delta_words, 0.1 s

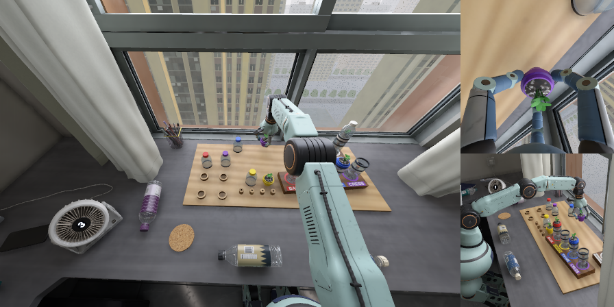R 200 602 640, 0 99 11, -8 -11 99, 51, tips 0 -33 146, 29 17 147, -30 17 146. Base. Camera 691, 0 74 67, 100 0 0

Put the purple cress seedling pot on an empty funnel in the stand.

R right 36 up 33 near 19 tipaway 0 close 14t500506499i493495498m507496498
